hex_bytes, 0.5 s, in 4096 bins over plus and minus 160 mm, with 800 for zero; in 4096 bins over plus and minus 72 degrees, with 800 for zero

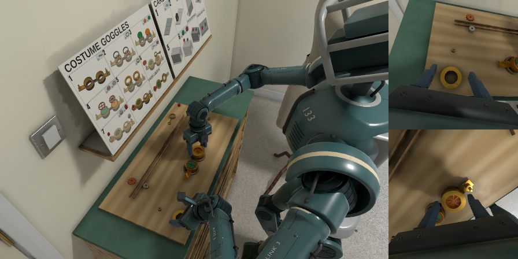R 14 853 728, 1 100 -1, 80 0 60, 67. L -50 849 435, -56 76 33, 51 0 86, 75. Base. Camera 911, 0 71 70, 100 0 0

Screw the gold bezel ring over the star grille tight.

80880684D7FF8007F97EC800800800800800800505800800800
